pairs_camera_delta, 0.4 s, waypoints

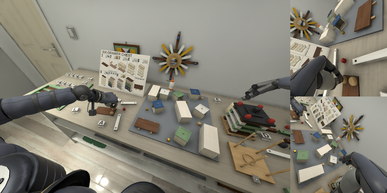R 357 40 282, 0 75 67, -28 -64 72, 96, tips 15 -12 123, 21 106 124, 4 106 125, -13 107 122, -28 104 102. L -204 68 624, -10 54 83, -89 32 -31, 0, tips 11 -45 123, 16 -52 126, 6 -44 68, -10 -40 60, -21 -40 54. Base. Head 19 42. Camera 498, 0 -75 -66

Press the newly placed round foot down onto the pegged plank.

R: position x=-1 y=-2 z=+2 rotation rx=-0.2 ry=+0.0 rz=+0.0 thumb thumb_x=+0 thumb_y=+0 thumb_z=+0 ring ring_x=+0 ring_y=+0 ring_z=+0 | L: position x=-2 y=+7 z=+10 rotation rx=-0.6 ry=-0.1 rz=+0.1 thumb thumb_x=+6 thumb_y=-23 thumb_z=-9 index index_x=+4 index_y=+22 index_z=-10 middle middle_x=+0 middle_y=-1 middle_z=-4 ring ring_x=-1 ring_y=-2 ring_z=-3 little little_x=+0 little_y=-1 little_z=-2 | base forward=+0 left=+0 turn_left=-0.1 | head pan=-0.1 tilt=+0.0
